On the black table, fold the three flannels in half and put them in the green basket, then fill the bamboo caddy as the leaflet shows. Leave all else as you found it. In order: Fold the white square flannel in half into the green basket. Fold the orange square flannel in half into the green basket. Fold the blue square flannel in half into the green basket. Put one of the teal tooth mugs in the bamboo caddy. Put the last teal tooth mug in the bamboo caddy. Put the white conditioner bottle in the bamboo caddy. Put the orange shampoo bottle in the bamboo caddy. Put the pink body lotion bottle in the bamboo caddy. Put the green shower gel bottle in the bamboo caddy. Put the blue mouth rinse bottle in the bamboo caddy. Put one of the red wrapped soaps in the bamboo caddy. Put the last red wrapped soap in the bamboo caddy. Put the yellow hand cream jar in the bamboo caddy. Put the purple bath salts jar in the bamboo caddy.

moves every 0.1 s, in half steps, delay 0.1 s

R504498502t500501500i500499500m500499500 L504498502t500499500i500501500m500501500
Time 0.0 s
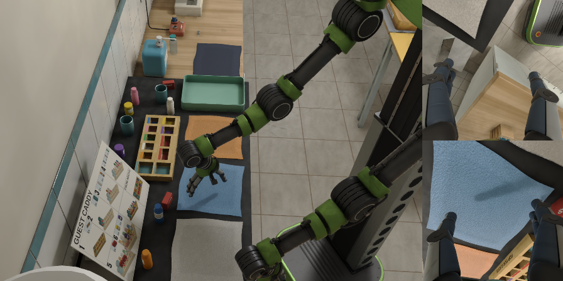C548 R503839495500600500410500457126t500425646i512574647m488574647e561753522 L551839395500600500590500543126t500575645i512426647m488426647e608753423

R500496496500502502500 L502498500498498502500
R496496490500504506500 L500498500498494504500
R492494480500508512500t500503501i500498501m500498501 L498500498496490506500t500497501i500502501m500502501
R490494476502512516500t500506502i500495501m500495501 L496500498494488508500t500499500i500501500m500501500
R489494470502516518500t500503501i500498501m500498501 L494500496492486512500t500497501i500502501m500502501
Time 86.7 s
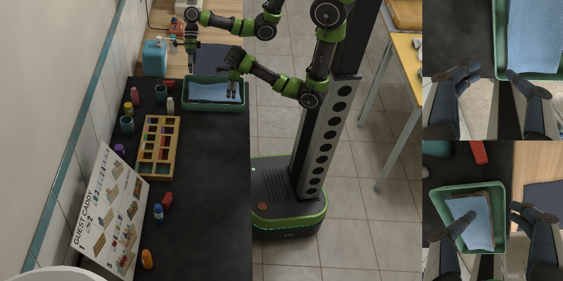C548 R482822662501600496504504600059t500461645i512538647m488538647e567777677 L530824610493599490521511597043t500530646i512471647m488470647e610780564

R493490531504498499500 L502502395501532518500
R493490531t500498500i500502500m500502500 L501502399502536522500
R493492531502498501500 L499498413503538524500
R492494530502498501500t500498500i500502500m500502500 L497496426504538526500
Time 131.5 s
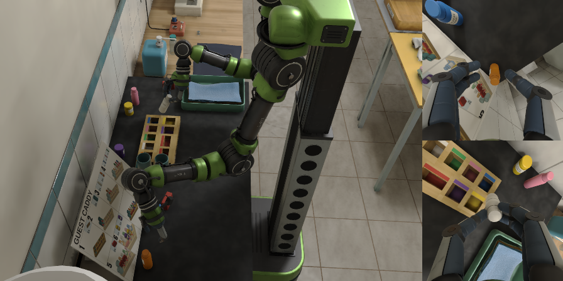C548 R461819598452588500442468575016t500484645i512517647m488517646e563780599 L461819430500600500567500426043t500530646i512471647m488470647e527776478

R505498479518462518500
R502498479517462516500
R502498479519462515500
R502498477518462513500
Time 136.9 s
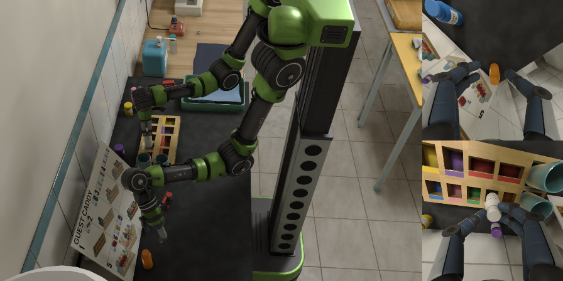C548 R441822552500600496520496402016t500484645i512517646m488516646e520769579 L461819430500600501567500426043t500530646i512471647m488470647e527776479

R502498504
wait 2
R505502504
R505506506498500501500
R505508506497500499500
R505508504
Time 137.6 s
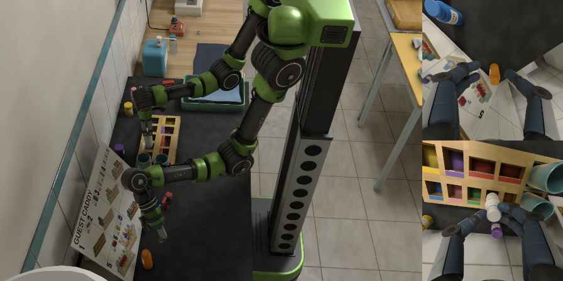C548 R441823552500600495520495402016t500484645i512517646m488516646e520770580 L460819430500600501567500426043t500530646i512471647m488470647e527776478

R504510503
R502512504
R501514502
R501514502
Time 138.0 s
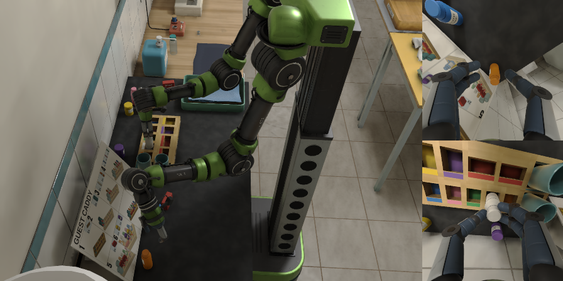C548 R441826553501600495520495402016t500484645i512517646m488516646e520770580 L460819430500600501567500426043t500530646i512471647m488470647e527776478

R503516501
R504516503
R504516503
R502514504
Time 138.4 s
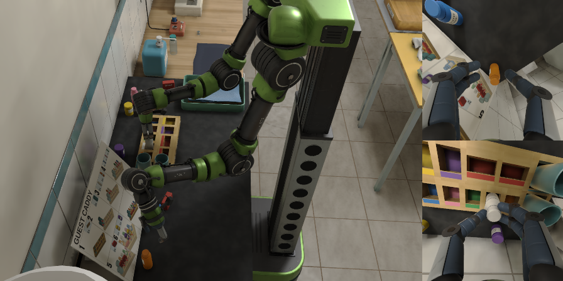C548 R441829553501600495520495402016t500484645i512517646m488516646e520770580 L460819430500600501567500426043t500530646i512471647m488470647e527776478

R501512502
R501510502
hold
hold
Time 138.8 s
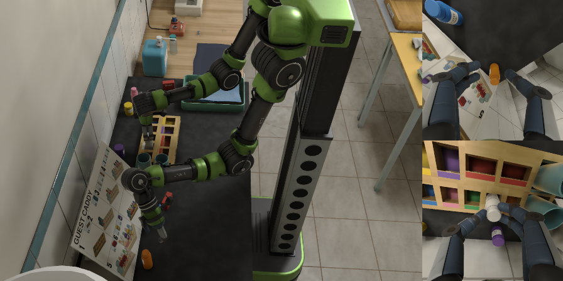C548 R441831553501600495520495402016t500484645i512517646m488516646e520770580 L461819430500600501567500426043t500530646i512471647m488470647e527776478

hold
Rt500504499i500495499m500496499
Rt500499500i500499500m500499500
Rt500498500i500502500m500502500
Rt500497500i500503500m500503500
Rt500497500i500504500m500504500
Rt500492500i500508500m500509500
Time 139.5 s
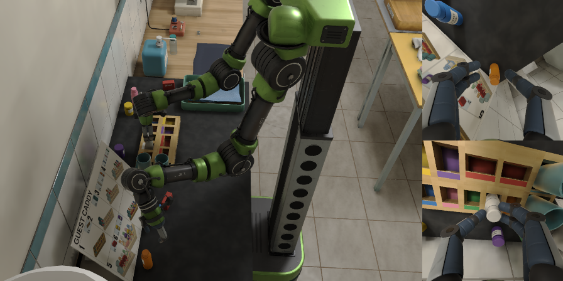C548 R441831553501600495520495402022t500480645i512520647m488519646e520770580 L460819430500600501567500426043t500530646i512471647m488470647e527776478

Rt500492500m500509500
Rm500506500
Ri500503500
hold
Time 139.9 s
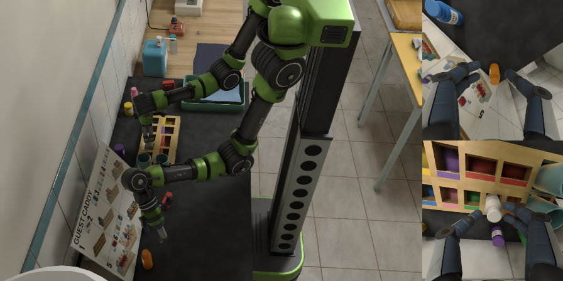C548 R441831553501600495520495402037t500472645i512527647m488527646e520770580 L461819430500600501567500426043t500530646i512471647m488470647e527776478

R503494501 L502500499
R504484503 L498502496500498500500
R505474502500502500500 L494504492
R504468503 L493504490
R500462504500500500500 L492504488500498500500
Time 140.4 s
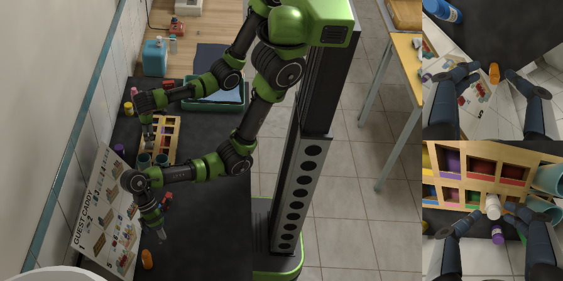C548 R441827553501600495519495402038t500472645i512527647m488527646e520770580 L459820429500600501568500426043t500530646i512471647m488470647e525775478

R496460509501494502500 L492504488500496500500
R491464522502488504500t500499500m500501500 L492504488
R488474542504482503500 L493504490
R487486563505480502500i500501500 L493504490498498501500
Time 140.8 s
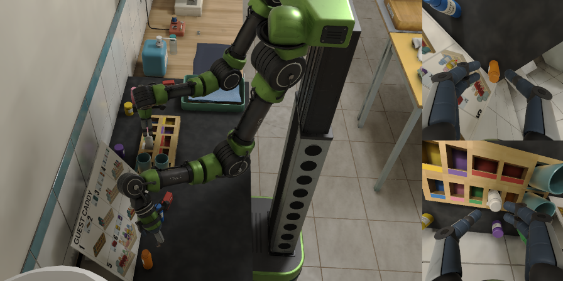C548 R440822556500600496525496403038t500472645i512527647m488527646e521770581 L458821427501600501569500428043t500530646i512471647m488470647e523774476

R486494577507476501500t500499500 L493504490498496501500
R484500587506474499500 L493504490
R479502591504468500500 L495504489
R477502595502466499500m500501500 L494504488500498500500
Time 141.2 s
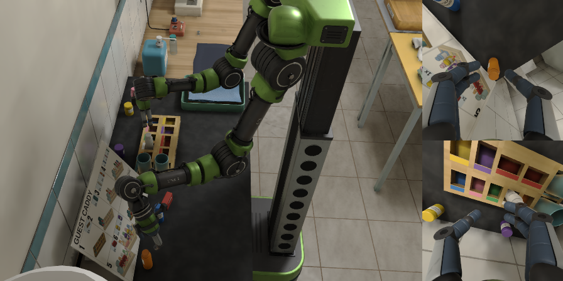C548 R437821568501600499537499407040t500471645i512528647m488527646e523772585 L456822425500600500570500429043t500530646i512471647m488470647e522774475

R474504594498464501500 L494502488500496500500
R471502593495464503500 L494502488
R471504593492466506500 L495504489
R471502593491466509500t500499500i500501500 L495504489500498500500
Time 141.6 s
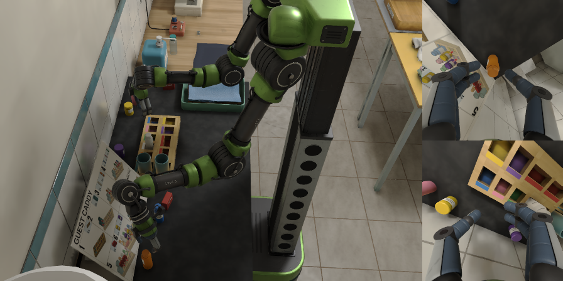C548 R431822585500600497558497419040t500471645i512528647m488528646e525774593 L455823422501600501571500430043t500530646i512471647m488470647e519772473

R473500592492468511500 L493502490
R474498590493468513500 L495502489498496501500
R476496589496470513500 L495504489
R478496588497472511500 L495504489500496500500
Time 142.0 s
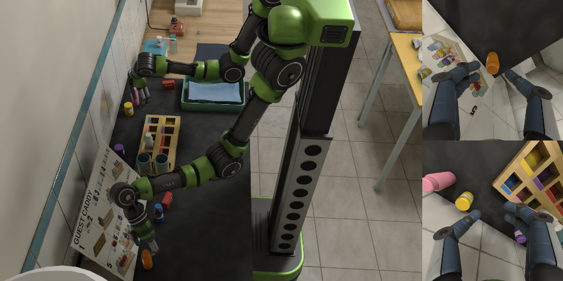C548 R427822599496600492571497430041t500470646i512529647m488528646e527775597 L453823420500600500572500431043t500530646i512471647m488470647e518772472

R480498584498474510500 L494504488
R480500580497476508500 L495502489500498500500
R481504573498478505500
R481506564497480504500
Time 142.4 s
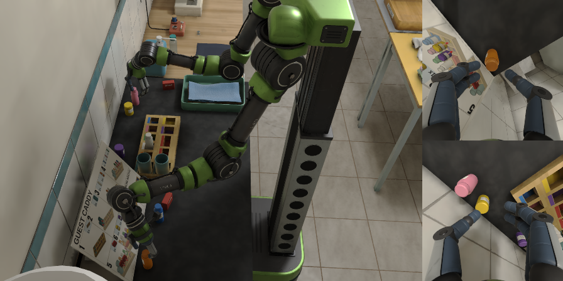C548 R423822613492599490582500442041t500470646i512529647m488528646e528775602 L452824418501600500573500432043t500530646i512471647m488470647e516770471

R481508555497482504500
R481506546496484502500
R482506540496486502500
R484506535496488502500
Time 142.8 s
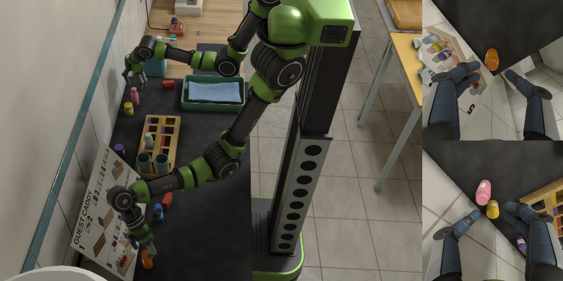C548 R419824623493599486588500452041t500470645i512529647m488528646e523773606 L452824418501600500573500432043t500530646i512471647m488470647e515770471

R487504531496490502500 L503498501
R492504524
R496500513498496501500
hold
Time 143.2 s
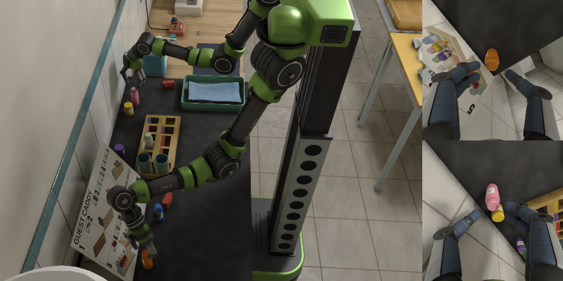C548 R417824627493599484590500456041t500470646i512529647m488528646e521772608 L452824418501600500573500432043t500530646i512471647m488470647e515770471

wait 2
R503500501
hold
L502498504
L503496505
hold
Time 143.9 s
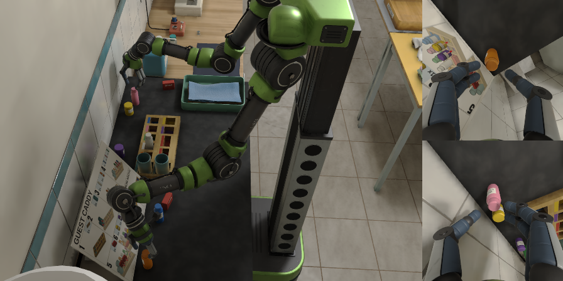C548 R416825627493598484590500457041t500470645i512529647m488528646e521772609 L452824418501600500573500432043t500530646i512471647m488470647e516770471

hold
hold
L504506503
L506514504
L506522504
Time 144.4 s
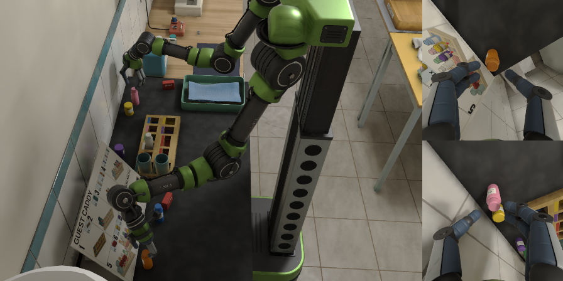C548 R416824627493598484590500457041t500470646i512529647m488528646e521772609 L452825419501600500573500432043t500530646i512471647m488470647e516771471

L505526502
L503526501
L503524501
L501520502
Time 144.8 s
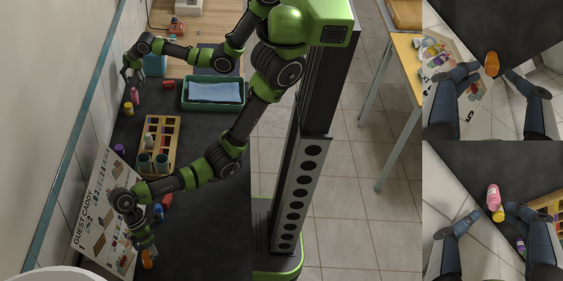C548 R416825627493598484590500457041t500470646i512529647m488528646e521772609 L453829419501600500573500432043t500530646i512471647m488470647e516771471

L503516501
L503510501
hold
hold
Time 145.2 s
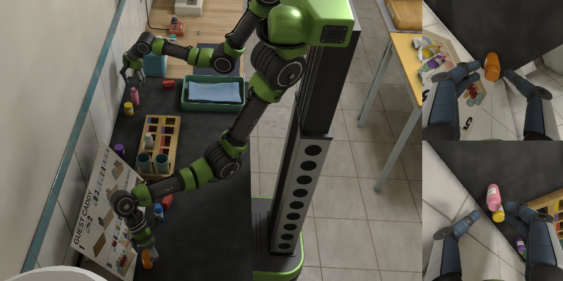C548 R416825627493598484590500457041t500470646i512529647m488528646e521772609 L453832419501600500573500432043t500530646i512471647m488470647e516771471

hold
Lt500496500i500504500m500504500
Lt500495500i500505500m500505500
Lt500495500i500505500m500505500
Lt500495500i500505500m500505500
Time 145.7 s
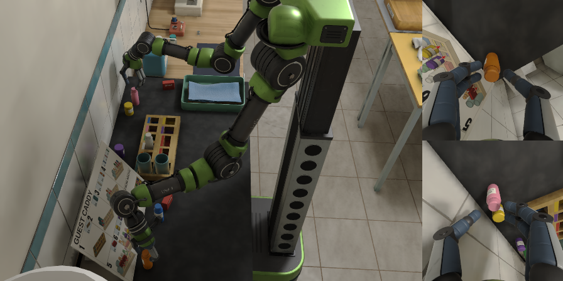C548 R416825627493598484590500457041t500470645i512529647m488528646e521772609 L453832419501600500573500432035t500526646i512475647m488475647e516771471

Lt500495500i500505500m500505500
Lt500495500i500505500m500505500
Lt500495500i500505500m500505500
Lt500495500i500505500m500505500
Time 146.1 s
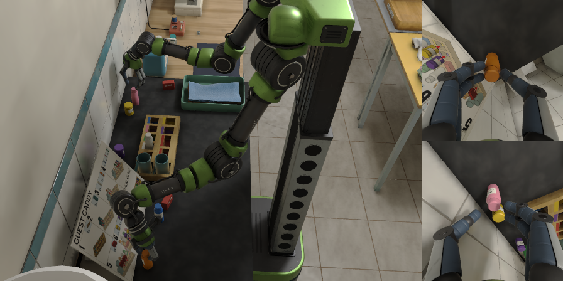C548 R416825627493598484590500457041t500470646i512529647m488528646e521772609 L453832419501600500573500432024t500520646i512480647m488480647e516771471

Lt500495500i500505500m500505500
Lt500497500i500505500m500502500
Lt500500499i500505500m500500499
Lt500497499i500501499m500503499
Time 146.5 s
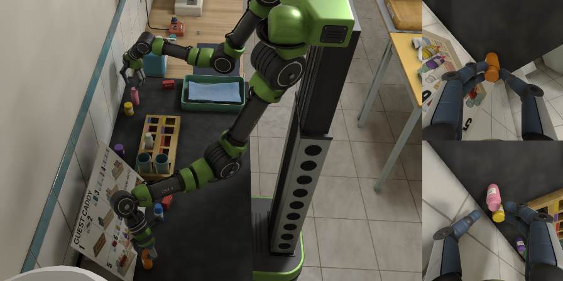C548 R416824627493598484590500457041t500470645i512529647m488528646e521772609 L453832419501600500573500432019t500518646i512484647m488482647e516771471

Lt500492497i500504498m500506498
Lt500491497
Li500505498
Lm500506498
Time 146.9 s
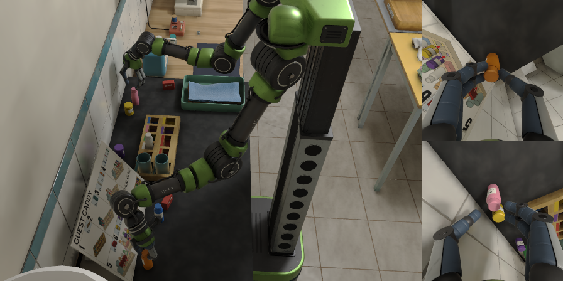C548 R416825627493598484590500457041t500470646i512529647m488528646e521772609 L453832419501600500573500432017t500517645i512484647m488482646e516771471

hold
Li500506498m500507498
hold
Lt500492498
L503496501
L503488501500498500500
L504476503t500492497i500507498m500508498
L500464500501502502500
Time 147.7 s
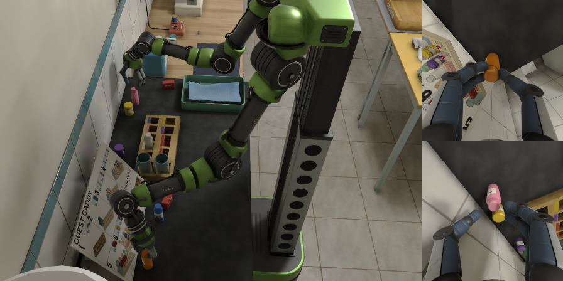C548 R416825627493598484590500457041t500470645i512529647m488528646e521772609 L453831419501600500574500433017t500517645i512484647m488482647e516771471

L499456503500506504500
L504454512501518506500t500492497i500507497
L515458524501530506500t500491497i500508497m500509497
L532472540503540505500
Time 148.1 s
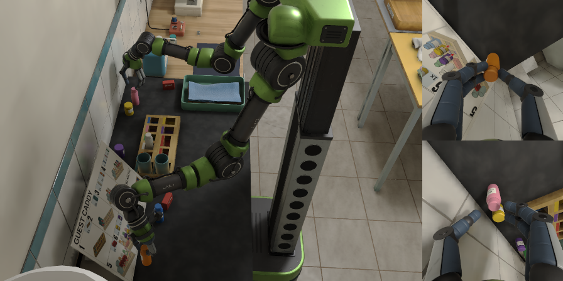C548 R416825627493598484590500457041t500470645i512529647m488528646e521772609 L453825420498600501570502428016t500516645i512484647m488482647e518772472

L546484551503544501500
L558494556504544498500
L561498558503546496500
L559498562503546496500
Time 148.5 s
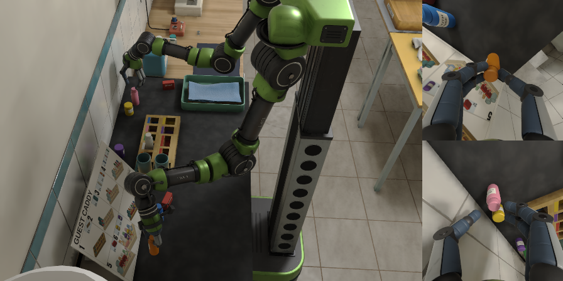C548 R416824627493598484590500457041t500470646i512529647m488528646e521772609 L461822430498600503546504411016t500516645i512484647m488482647e532777480

L555498564501546497500
L550496567502546499500
L546498568502546499500
L543496570500546500500
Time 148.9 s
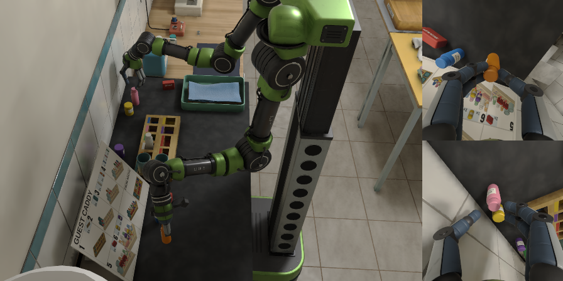C548 R416825627493598484590500457041t500470645i512529647m488528646e521772609 L470822441501600504520504402016t500516645i512484647m488482647e546780488

L539498572500546500500
L537496573501546502500
L535496572501546502500
L529494570501546502500
